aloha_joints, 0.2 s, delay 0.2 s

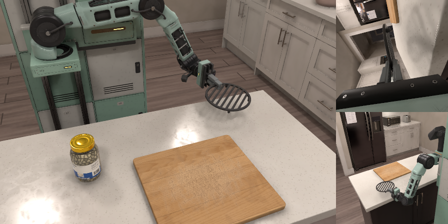R joints -89 77 4 77 79 -85 63, 423 493 83, 98 20 -7, -7 -1 -100, 7. Torso joints 826. Camera 1368 -57 720, -77 27 -59, 33 95 0
[-1.551, 1.337, 0.076, 1.336, 1.385, -1.477, 1.099, 0.06, 0.826]

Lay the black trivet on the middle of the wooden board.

[-1.550, 1.326, 0.048, 1.373, 1.377, -1.466, 1.123, 0.00, 0.826]
